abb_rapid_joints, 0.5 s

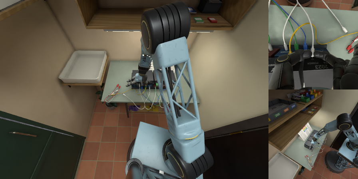R joints -42 40 -14 113 28 28 -98, 581 337 103, 1 9 -100, -25 96 9, 3, tips 0 -16 158, 30 126 155, 0 11 160, -30 121 161. Torso joints 600. Base. Camera 8 224 899, 53 16 -83, 28 -96 0
MoveAbsJ [-42.1,39.6,-13.9,112.7,28.4,28.3,-97.9], vmax, fine, tool0;
g_MoveTo 3.4;
Set_thumb [0.0,-15.9,158.3];
Set_index [30.3,126.2,155.1];
Set_middle [0.0,10.9,159.8];
Set_ring [-30.3,120.6,160.7];
Set_torso [600.4];
Set_base [0.0,0.0,0.0];

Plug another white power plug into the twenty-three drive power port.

MoveAbsJ [-41.6,40.7,-14.2,109.9,27.0,32.7,-97.9], vmax, fine, tool0;
g_MoveTo 0.0;
Set_thumb [0.0,1.7,146.1];
Set_index [30.3,126.2,155.0];
Set_middle [0.0,-17.9,137.3];
Set_ring [-30.3,123.0,158.5];
Set_base [-0.1,0.0,0.0];
